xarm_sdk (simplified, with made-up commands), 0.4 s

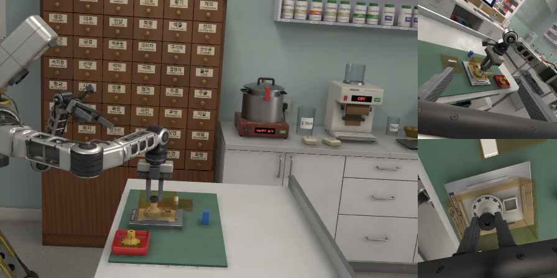R 506 -280 929, 0 0 -100, 93 -37 0, 25. L 388 26 1113, 48 -84 -24, -75 -54 38, 110. Camera 4 -1825 1540, 39 89 -24, 92 -39 7
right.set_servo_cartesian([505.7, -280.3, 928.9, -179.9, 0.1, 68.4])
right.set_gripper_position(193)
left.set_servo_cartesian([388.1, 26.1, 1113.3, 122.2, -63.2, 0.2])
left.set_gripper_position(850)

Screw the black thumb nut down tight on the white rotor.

right.set_servo_cartesian([505.7, -280.3, 928.9, -179.9, 0.1, 17.4])
right.set_gripper_position(0)
left.set_servo_cartesian([388.2, 26.6, 1113.3, 122.2, -63.2, 0.3])
